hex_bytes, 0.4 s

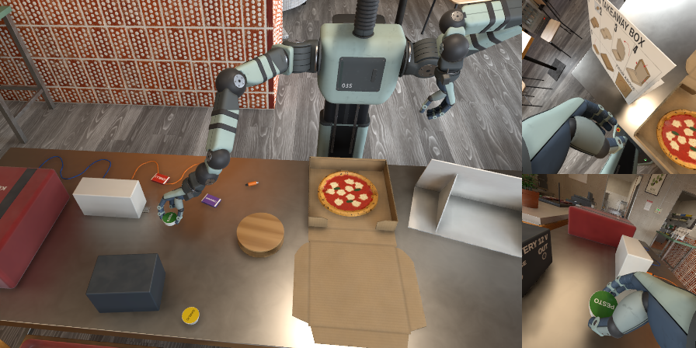R -321 943 756, -22 86 -47, -90 0 43, 39, tips 13 13 104, 20 65 105, 6 64 105, -8 36 47. L 475 703 946, -57 82 5, -82 -57 8, 20, tips 13 -23 104, 18 -56 105, 3 -56 105, -11 -56 102. Base. Camera 1016, -3 71 71, 100 4 0

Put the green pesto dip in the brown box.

70C4DE6478E880268FB2B80A80E8007F97F2807800800800800800800800800800800800800BED800800800800800800800800800800800800800800800
